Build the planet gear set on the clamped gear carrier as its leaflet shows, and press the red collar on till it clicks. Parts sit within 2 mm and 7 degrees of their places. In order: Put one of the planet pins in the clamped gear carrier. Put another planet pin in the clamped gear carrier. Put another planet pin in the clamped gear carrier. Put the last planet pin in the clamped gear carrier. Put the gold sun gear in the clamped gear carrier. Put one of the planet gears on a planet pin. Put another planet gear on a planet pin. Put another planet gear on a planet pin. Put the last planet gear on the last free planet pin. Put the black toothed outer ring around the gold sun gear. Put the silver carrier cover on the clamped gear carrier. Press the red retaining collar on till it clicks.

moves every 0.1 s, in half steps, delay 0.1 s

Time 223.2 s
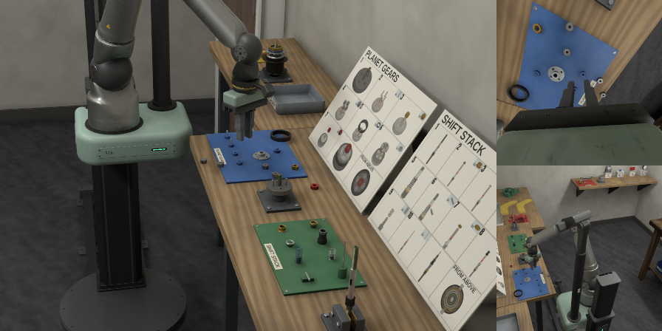C527 R503700681500600499423500436019e436589712

R465528597502558501500
R476532566500538500500
R486534536501520498500
R494522516503508499500
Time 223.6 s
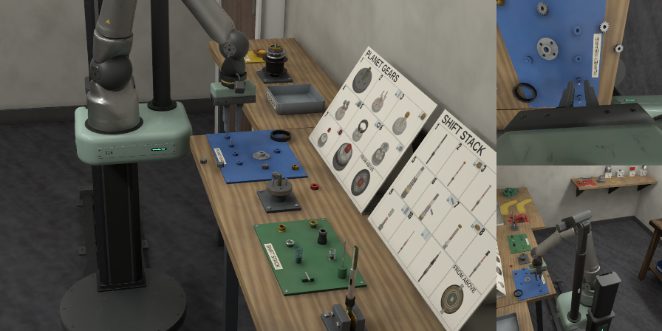C527 R496706701500600499404500473019e433586722

hold
R500500500
hold
hold
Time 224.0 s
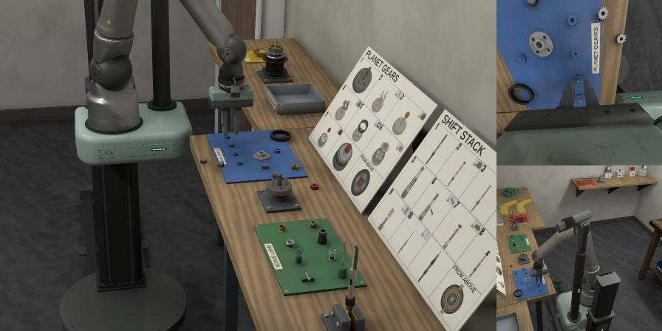C527 R495709703500600500403500477019e434586722

hold
R503514499
R504526501
R504524501
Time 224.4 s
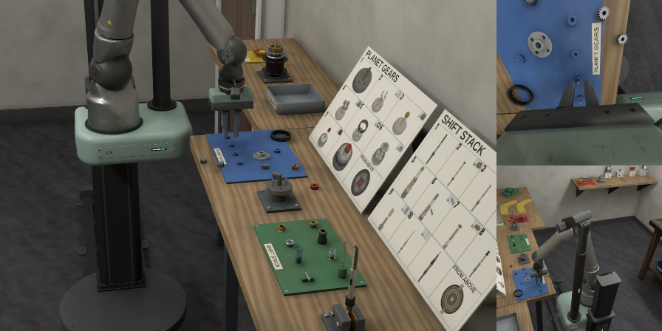C527 R496711703500600500403500477019e435587721

R500516500
R500508500
R500504500
hold
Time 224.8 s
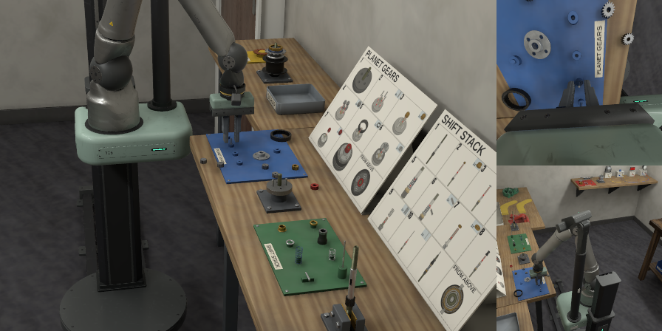C527 R496714703500600500403500477019e438588719

hold
R500500500500500500482
hold
hold
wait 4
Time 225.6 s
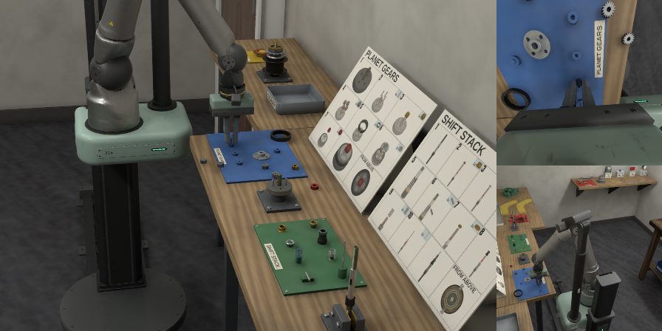C527 R496714703500600500403500477004e438588719

hold
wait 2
R500486500
R502470497
R510454478
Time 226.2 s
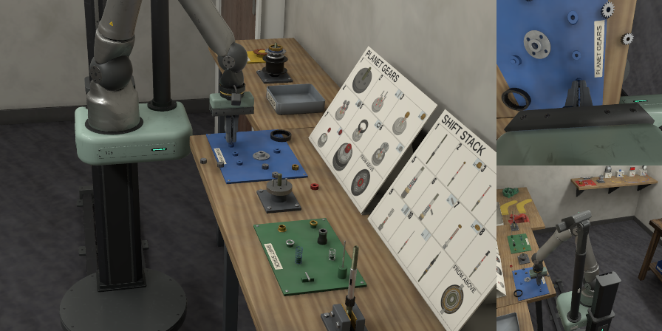C527 R496713703500600500403500477004e437588719

R519446453
R532454423
R542468401
R545480388
